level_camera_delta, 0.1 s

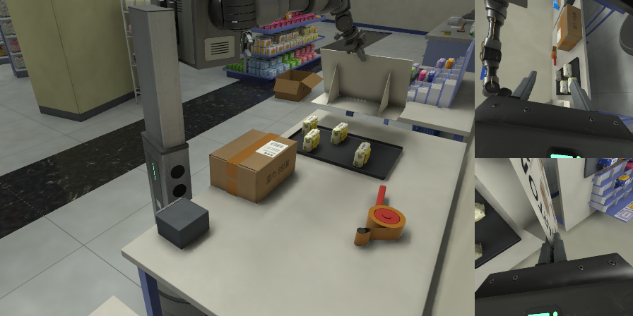R 585 353 1561, 60 79 13, 50 -50 71, 3. L 68 361 1793, 20 26 -94, -6 97 25, 66. Base. Camera 1494, 0 49 87, 100 0 0

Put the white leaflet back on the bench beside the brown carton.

R499498500500500500497 L499500500500500500500 B493500490
